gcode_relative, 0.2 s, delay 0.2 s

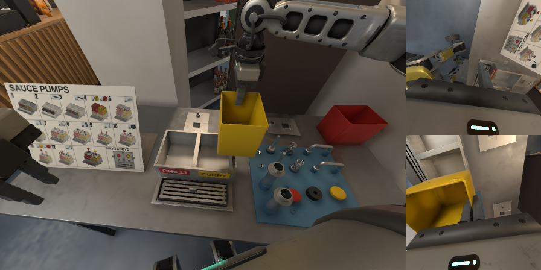R 445 -240 996, 0 0 -100, 92 -38 0, 3. L 281 200 1032, 0 0 -100, 92 -38 0, 22. Base. Head -17 49. Camera 115 -23 1267, 63 -19 -75, -29 -96 0

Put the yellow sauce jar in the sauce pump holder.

T1 G91 G1 X1.1 Y14.3 Z-10.5 A0.0 B0.0 C0.0 S0.0
